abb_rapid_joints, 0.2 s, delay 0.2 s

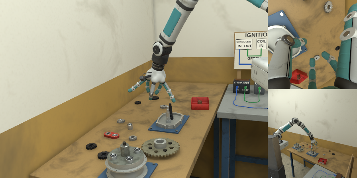R joints 43 48 94 -1 16 52, 539 -453 151, 26 -25 -93, -11 -97 23, 54, tips 0 -35 147, 109 -35 133, 21 28 146, -21 28 147, -113 -36 129. Torso joints 860. Camera 449 840 540, 13 -95 -27, -99 -12 -8
MoveAbsJ [43.4,48.2,94.1,-1.0,16.4,51.8], vmax, fine, tool0;
g_MoveTo 54.4;
Set_thumb [0.0,-35.5,146.7];
Set_index [108.6,-35.1,133.1];
Set_middle [20.8,28.2,146.4];
Set_ring [-20.5,28.4,146.8];
Set_little [-112.9,-36.4,128.9];
Set_torso [859.6];

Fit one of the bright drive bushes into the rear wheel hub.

MoveAbsJ [35.7,55.3,82.1,0.1,28.3,61.1], vmax, fine, tool0;
g_MoveTo 54.7;
Set_thumb [0.0,-35.4,146.7];
Set_index [112.4,-36.2,129.2];
Set_middle [21.0,28.2,146.3];
Set_ring [-20.5,28.6,146.8];
Set_little [-113.1,-36.4,129.3];
